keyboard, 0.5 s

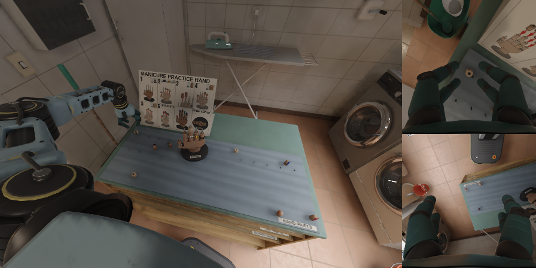R 346 176 53, 0 100 0, -88 0 48, 112, tips 19 -66 131, 19 66 131, -19 66 131, -19 -66 131. L -365 551 559, -5 99 16, 95 0 31, 32, tips 19 24 131, 19 -24 131, -19 -24 131, -19 24 131. Base. Head 29 49. Camera 632, 0 75 66, 100 0 0

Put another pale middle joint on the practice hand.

L> d1
